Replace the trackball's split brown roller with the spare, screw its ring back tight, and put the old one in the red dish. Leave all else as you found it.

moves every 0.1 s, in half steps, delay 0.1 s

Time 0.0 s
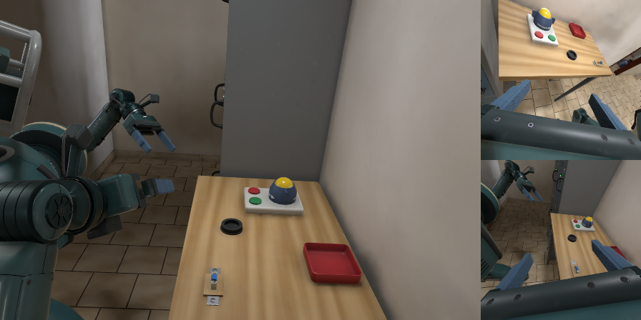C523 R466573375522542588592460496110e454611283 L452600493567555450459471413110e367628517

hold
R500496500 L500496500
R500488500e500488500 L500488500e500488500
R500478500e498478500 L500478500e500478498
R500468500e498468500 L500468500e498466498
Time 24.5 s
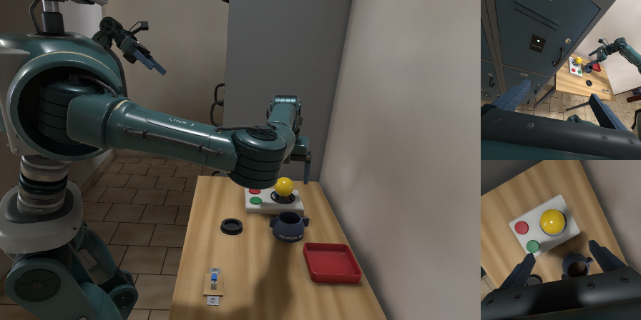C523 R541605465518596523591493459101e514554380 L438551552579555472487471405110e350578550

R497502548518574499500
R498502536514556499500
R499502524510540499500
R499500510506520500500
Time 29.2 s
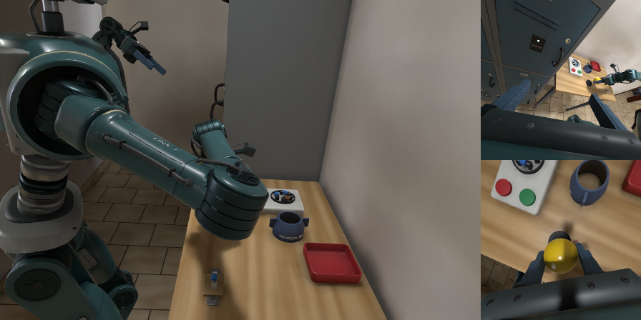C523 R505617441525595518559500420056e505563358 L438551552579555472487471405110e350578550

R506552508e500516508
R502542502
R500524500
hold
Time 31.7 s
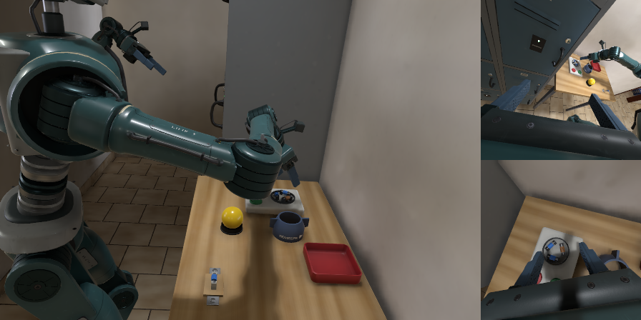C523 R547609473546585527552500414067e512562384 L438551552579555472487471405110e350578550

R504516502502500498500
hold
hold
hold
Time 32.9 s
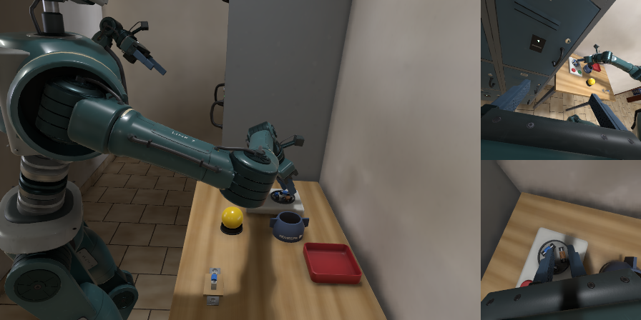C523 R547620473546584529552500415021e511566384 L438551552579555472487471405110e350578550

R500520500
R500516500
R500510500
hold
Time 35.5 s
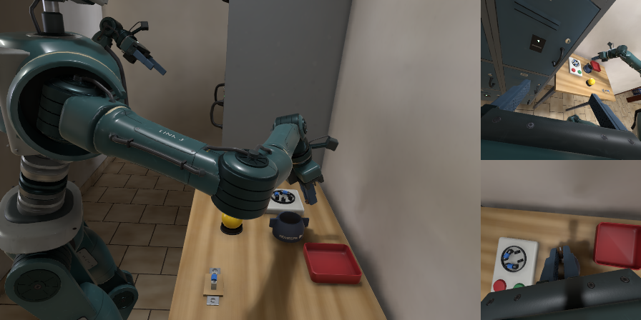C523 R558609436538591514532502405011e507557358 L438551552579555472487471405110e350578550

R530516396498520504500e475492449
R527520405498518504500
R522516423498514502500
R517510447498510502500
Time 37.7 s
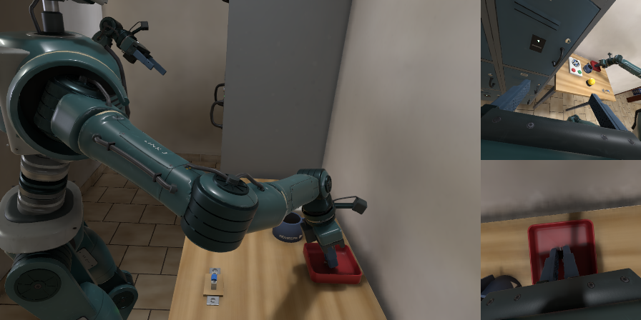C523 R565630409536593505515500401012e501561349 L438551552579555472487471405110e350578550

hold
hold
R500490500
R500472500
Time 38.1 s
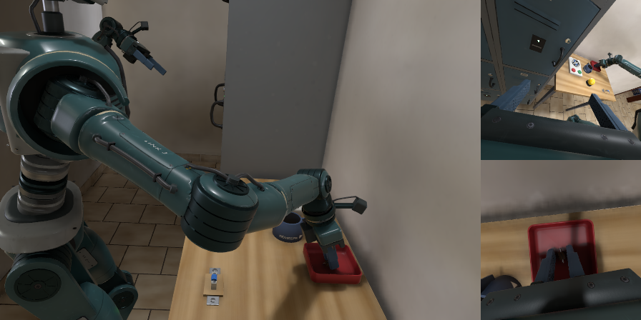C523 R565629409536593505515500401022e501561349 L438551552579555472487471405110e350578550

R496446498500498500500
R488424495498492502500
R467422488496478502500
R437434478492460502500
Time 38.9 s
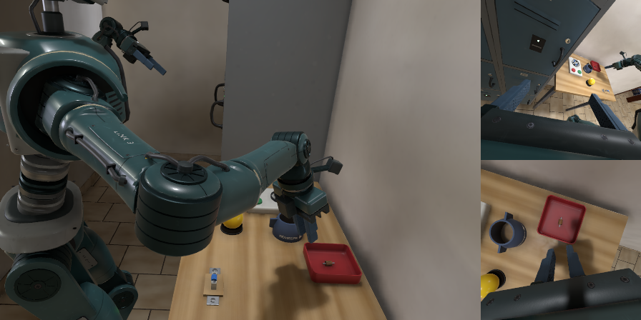C523 R540607401530594515563492422022e486549329 L438551552579555472487471405110e350578550

R390502468508428500500
R390506470516428501500
R391510472522430501500e393456452
R399512474524434501500e404468467
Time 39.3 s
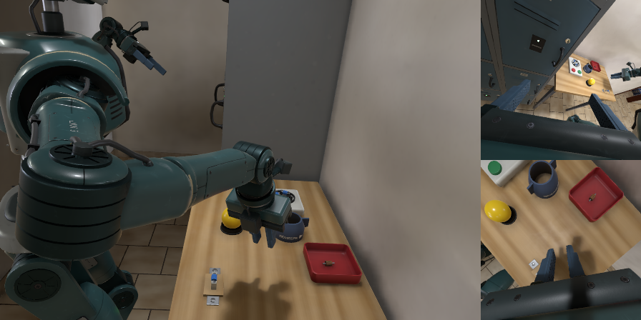C523 R516608395517592537594497465022e464539317 L438551552579555472487471405110e350578550

R411518477526440499500
R427536480522452501500
R447552483514466501500
R472552492508482500500
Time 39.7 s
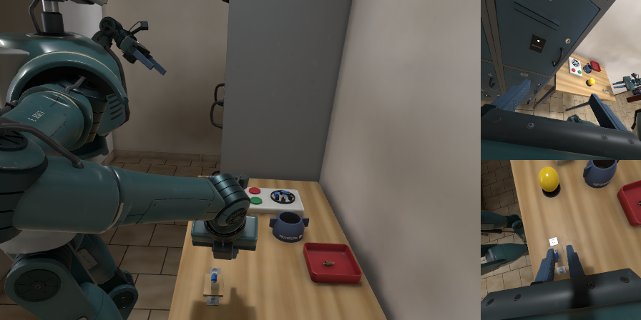C523 R500615391500585553600500500022e453535314 L438551552579555472487471405110e350578550

R492538498
R500520500
hold
hold
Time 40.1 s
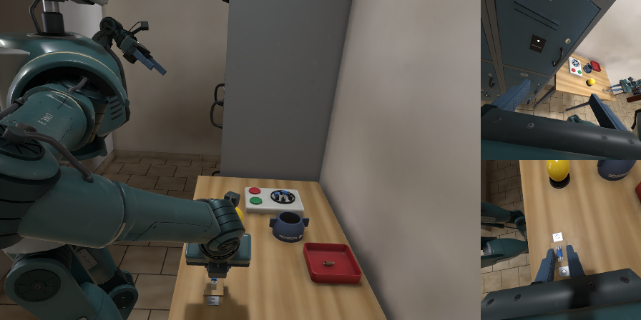C523 R499620390499584555600500502022e455536314 L438551552579555472487471405110e350578550

R496510502
R490520505
R490524505
R496522504
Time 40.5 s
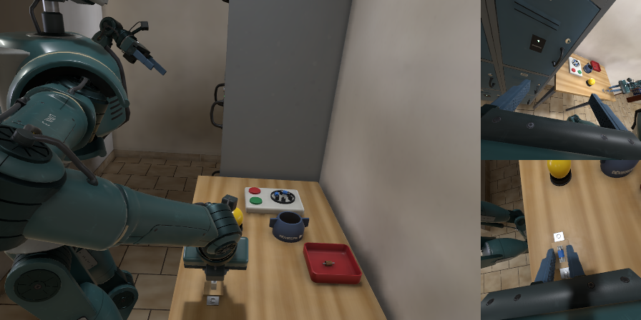C523 R498623391499584555600500502022e456537315 L438551552579555472487471405110e350578550

R498518502
R500514500
R500508500
hold
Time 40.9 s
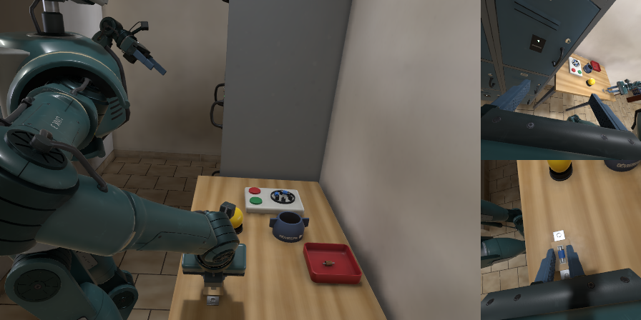C523 R498626391499584555600500502022e458537315 L438551552579555472487471405110e350578550

R500500500
hold
R500500500500502500496
hold
R500500500500500500496
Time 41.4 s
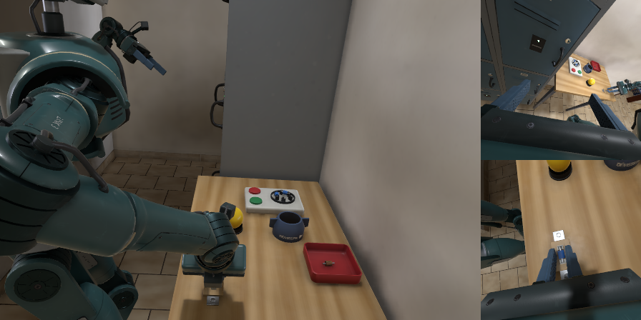C523 R498626392500584555600500501018e458537315 L438551552579555472487471405110e350578550

hold
R500500500500500500496
hold
R500500500500500500497
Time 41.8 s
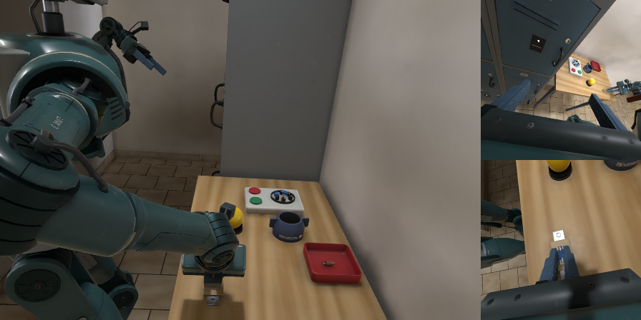C523 R498626391500584555600500501011e458537315 L438551552579555472487471405110e350578550

hold
R500498500
R500484500
R502466502500500500497
R507444510498504500500
R517432525496510500500
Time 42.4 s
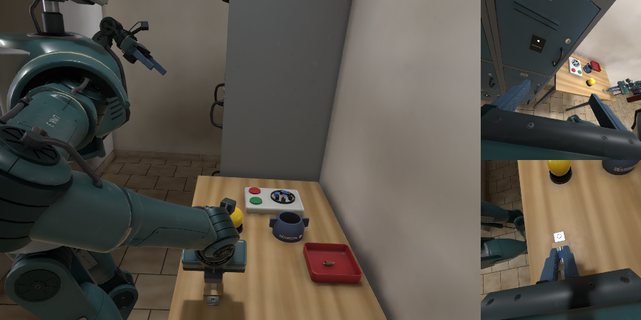C523 R498621392500584554600500501011e455536315 L438551552579555472487471405110e350578550

R533444552490522497500
R550464579486530497500
R561478596484536497500
R563486598484540497500
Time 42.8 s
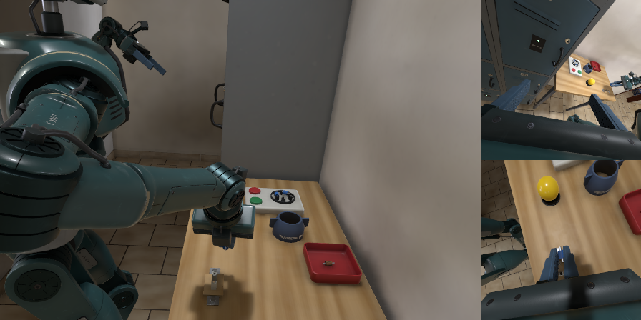C523 R506611405509588546599498484011e469542319 L438551552579555472487471405110e350578550

R563492600488542495500e626552577
R562492602490542495500e621544593
R563494600494540496500
R560498602498538496500
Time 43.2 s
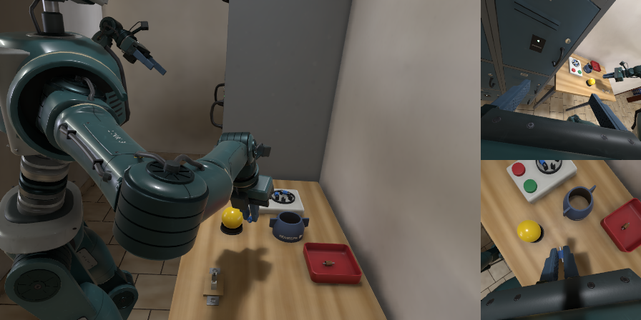C523 R520609426524591533590493457011e495552338 L438551552579555472487471405110e350578550

R558498603504536496500
R558500603508536496500
R560504602512536497500
R560506602516536495500
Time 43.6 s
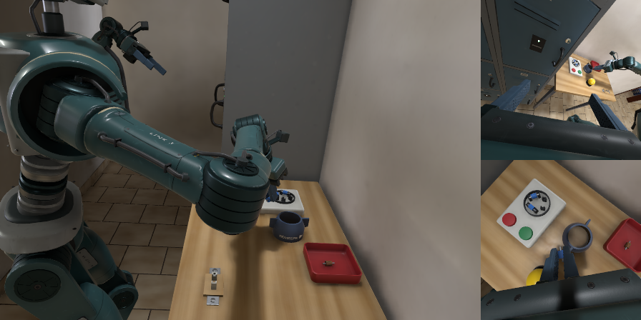C523 R533609449534590528575492434011e508559362 L438551552579555472487471405110e350578550

R559510599516534495500
R555514593516532495500e517518595
R540532568512524495500
R524550537506514496500
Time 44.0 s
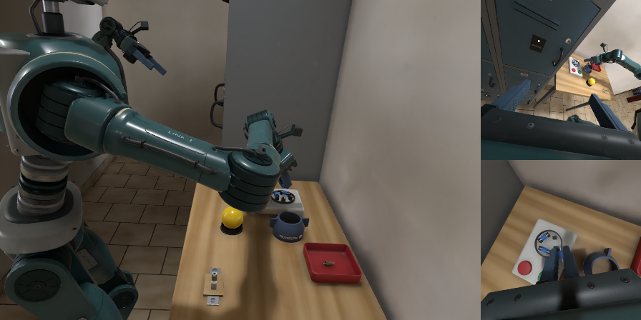C523 R546611470545585529556499417011e512563382 L438551552579555472487471405110e350578550

R509552513
R504538500502502500500
R500520498
R500508498
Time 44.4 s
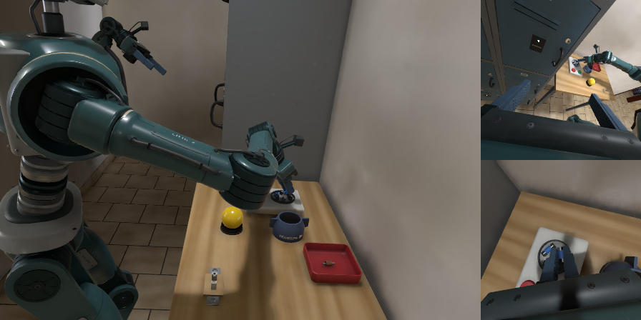C523 R547620473546584528552500415011e511568384 L438551552579555472487471405110e350578550

hold
hold
hold
hold
R500504500
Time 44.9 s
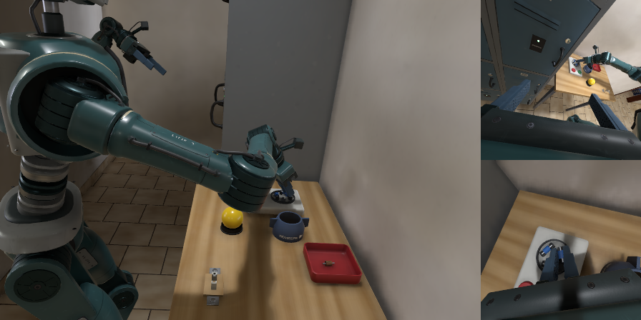C523 R547620473546584528552500415011e511568384 L438551552579555472487471405110e350578550

R498508500
R498512500
R500510500
R502510500
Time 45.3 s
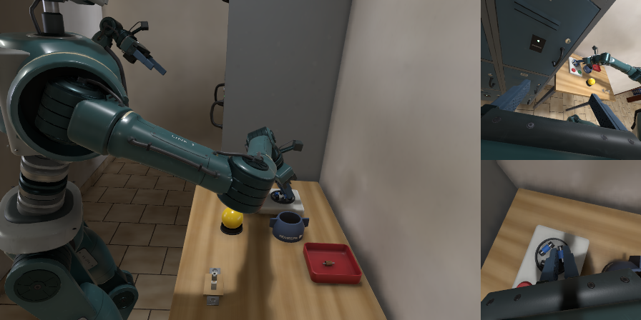C523 R547623473546584528552500415011e510569384 L438551552579555472487471405110e350578550

R500510500
hold
R500502500
hold
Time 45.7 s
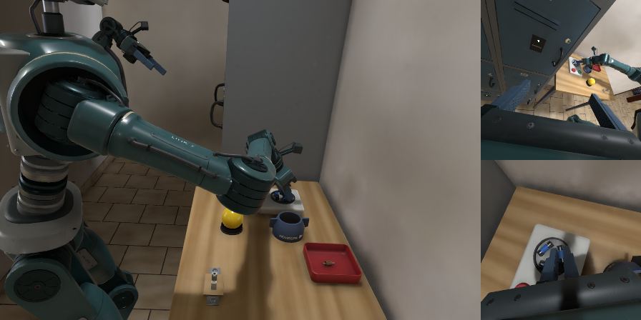C523 R547624473546584528552500415011e510569384 L438551552579555472487471405110e350578550

hold
R500500500500500500508
hold
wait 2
R500492500
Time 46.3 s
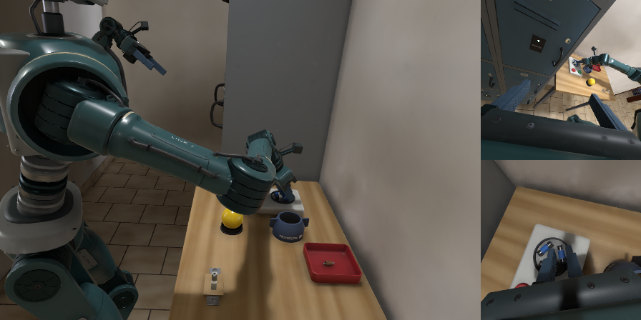C523 R547624473546584528552500415019e510569385 L438551552579555472487471405110e350578550

R500480500
R500472500
R500472500
R500480500
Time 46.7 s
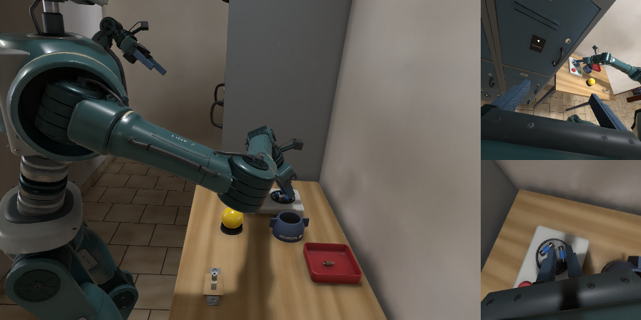C523 R547620473547584528552500415019e511567384 L438551552579555472487471405110e350578550

hold
hold
hold
R496478498500500500540
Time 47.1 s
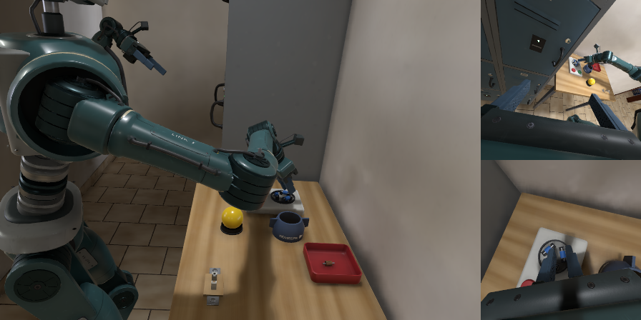C523 R547618473546584528552500415019e511567384 L438551552579555472487471405110e350578550

R488458491498498502540
R462458470496496508540
R431472448491496516540
R412482433489496517539e495482444
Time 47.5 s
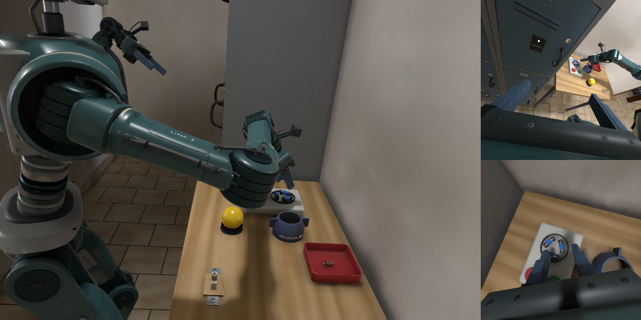C523 R539610467541587526554500416050e511563378 L438551552579555472487471405110e350578550

R402492426489494517500e491484439
R398502424489492517500e486492435
R400508424489494515500e483496441
R408512429491494512500
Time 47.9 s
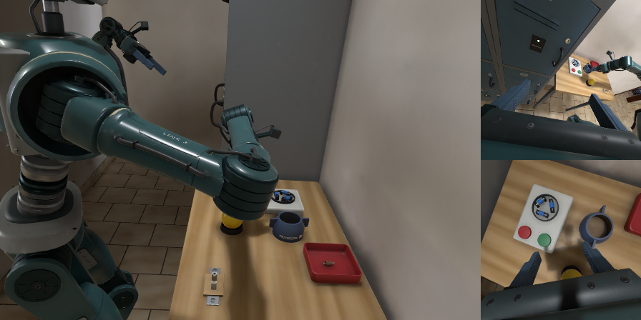C523 R517609451529593521558500418080e509561365 L438551552579555472487471405110e350578550

R417514437494494508500
R437510452496496506500
R458508468496498504500
R479506483
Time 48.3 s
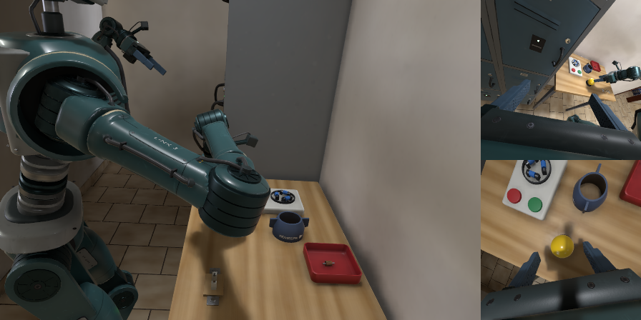C523 R503611440525595519561500420080e505561357 L438551552579555472487471405110e350578550

hold
hold
hold
R504518504
R510538509
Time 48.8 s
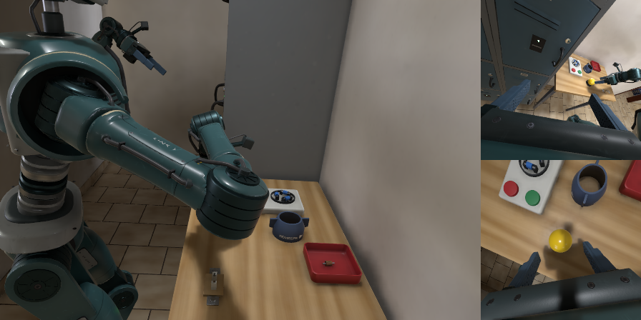C523 R503613440525595518561500420080e505562356 L438551552579555472487471405110e350578550

R515556511
R517562511
R514554509
R510536507
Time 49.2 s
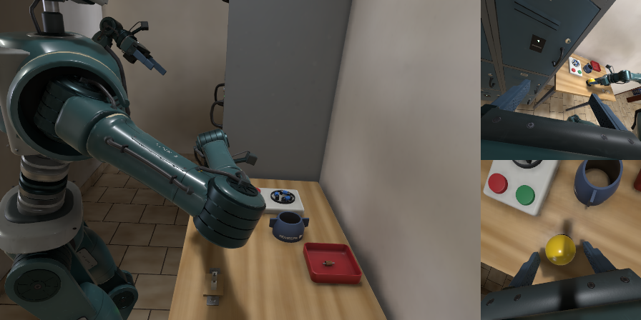C523 R506625442524595518561500421080e504567358 L438551552579555472487471405110e350578550

R504518504
hold
R500500500
hold
R500500500500500500460
R500500500500500500460
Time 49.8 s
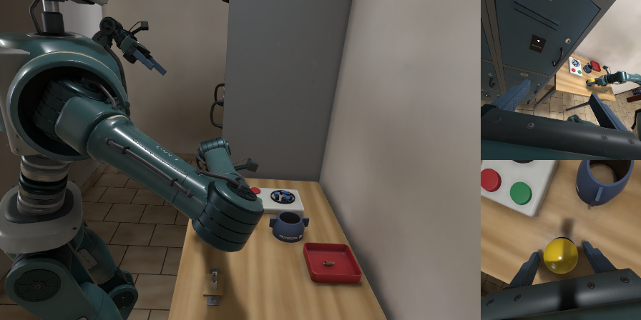C523 R507627442525595519561500421080e504568359 L438551552579555472487471405110e350578550

R500500500500500500460
R500500500500500500460
R500500500500500500460
R500500500500500500490
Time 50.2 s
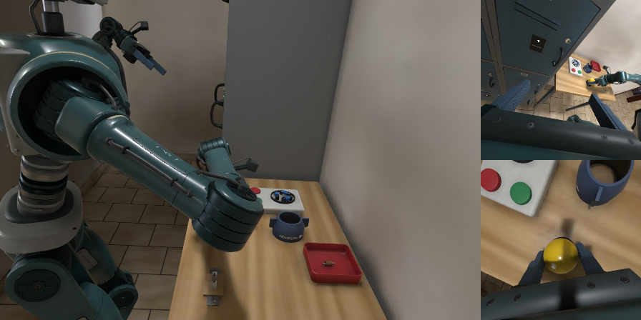C523 R507627442525595518561500421056e504568359 L438551552579555472487471405110e350578550

R500496500500500500490
R500480500500500500490e506484500
R504458504
R515436515
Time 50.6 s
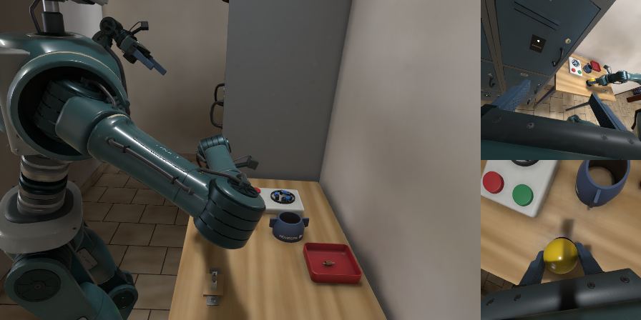C523 R507623443525595519561500421056e505566359 L438551552579555472487471405110e350578550

R530424530502500500500
R553436551502498498500
R572458570502498496500
R582474579504498496500
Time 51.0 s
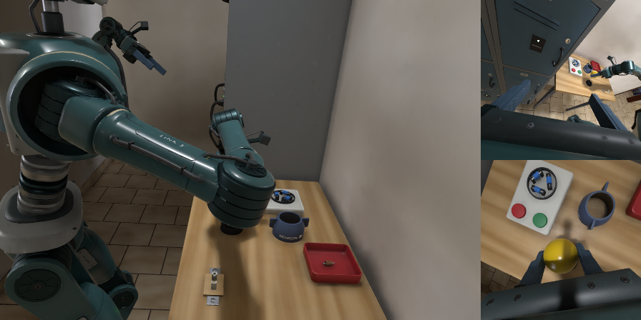C523 R518610453526595520561500421056e510561368 L438551552579555472487471405110e350578550

R582484579504496496500
R578492572504496494500
R568496566e511492561
R551498549504500496500e507490546
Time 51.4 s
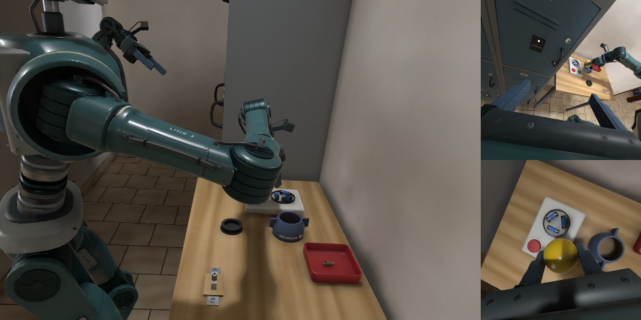C523 R535608469528593522563500422056e513560383 L438551552579555472487471405110e350578550

R534500532e502498528
R517502515
R506500504500498498500
R500500500
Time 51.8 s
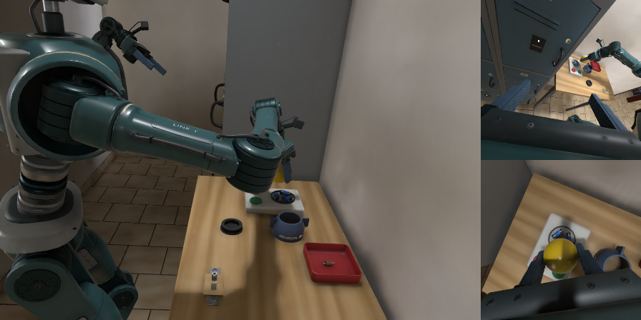C523 R540608473529593524563500423056e513560387 L438551552579555472487471405110e350578550

hold
hold
hold
R515504511
R529514522
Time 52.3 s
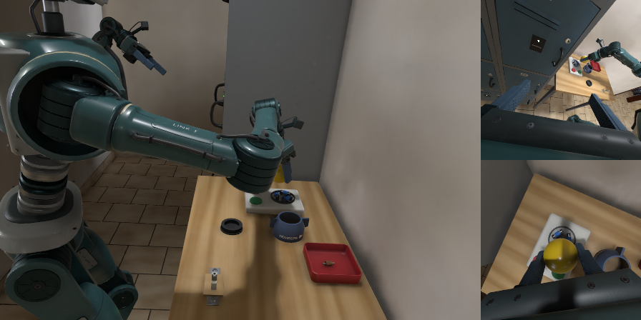C523 R540608474529593524564500423056e513560388 L438551552579555472487471405110e350578550

R527538522
R515558513
R508554504
R502536502
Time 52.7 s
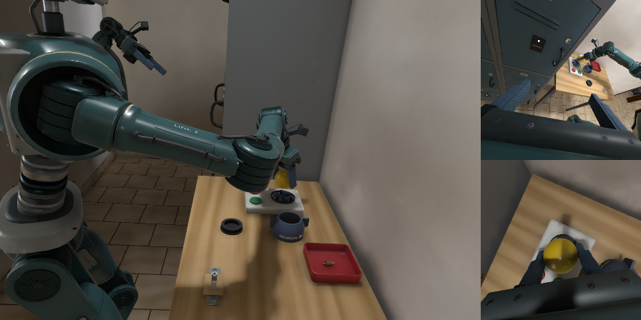C523 R545617477529593523564500423056e512564392 L438551552579555472487471405110e350578550

R498518500
hold
hold
R500502500500500500524
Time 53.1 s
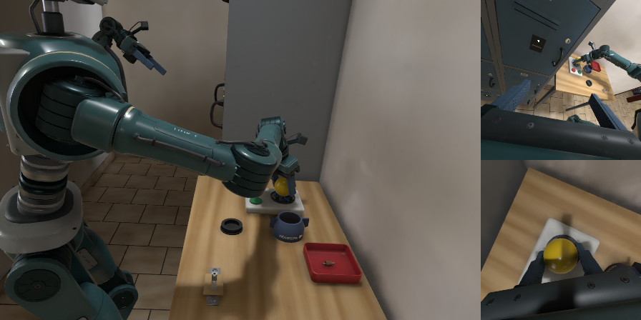C523 R545620477529593524564500423056e512565392 L438551552579555472487471405110e350578550

hold
hold
hold
hold
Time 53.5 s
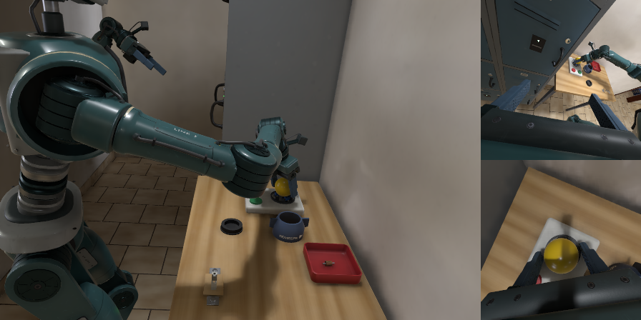C523 R545621477529593524564500423078e512565392 L438551552579555472487471405110e350578550

hold
R500496500
R494480496
R487458487
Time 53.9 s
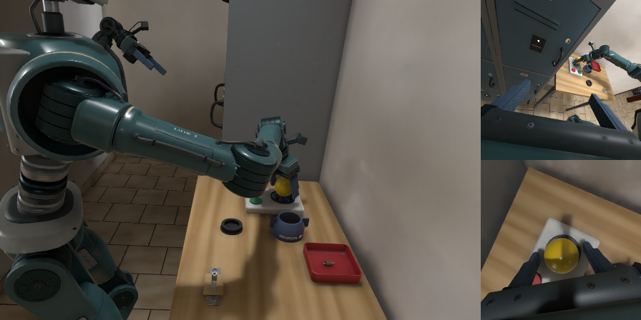C523 R544619477529593524564500423080e512564391 L438551552579555472487471405110e350578550

R479432479498494500500
R476420469496484502500
R484440457488454501500
R495474448480424501500
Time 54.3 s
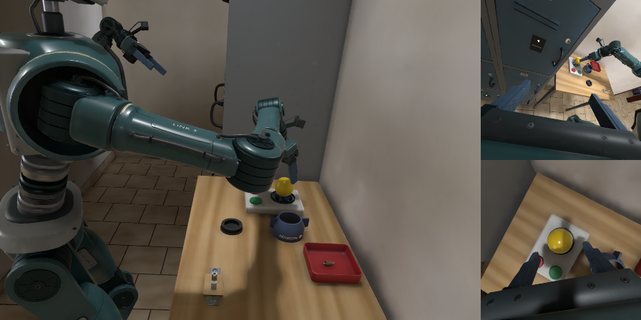C523 R540605471525594524575497434080e513558384 L438551552579555472487471405110e350578550

R501496442478410501500
R505506442478408501500
R505512444478406501500
R507512444478406499500
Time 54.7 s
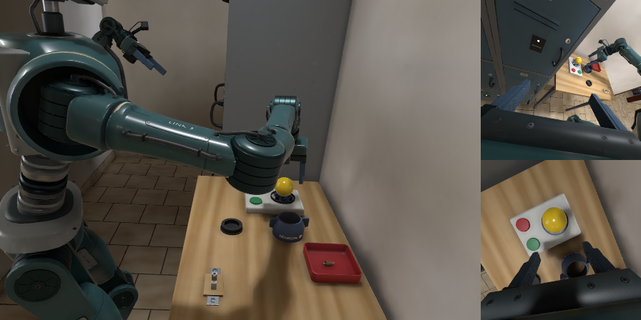C523 R541606458510597520600491498080e513554376 L438551552579555472487471405110e350578550

R507510442478408499500
R509508442480410499500
R509508446480416501500
R509508450480424501500
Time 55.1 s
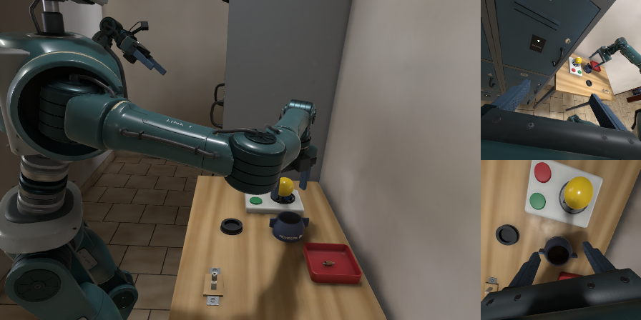C523 R543608446501600508579495561080e513553373 L438551552579555472487471405110e350578550

R506506464486442499500
R503504476490462499500
R503502488496480500500
hold
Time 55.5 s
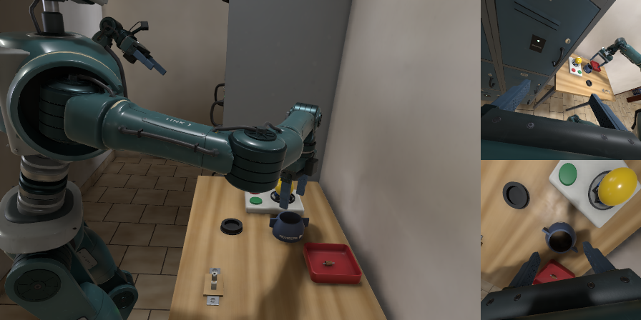C523 R544609440500600500556500583080e513552372 L438551552579555472487471405110e350578550

hold
hold
R500518500498500500520
R500536500498498500500
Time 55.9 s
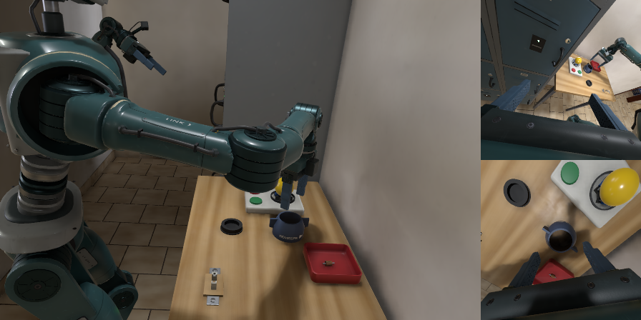C523 R544610440500600500556500583083e512552373 L438551552579555472487471405110e350578550

R500558500500498500500
R502570502
R500572500
R500562502
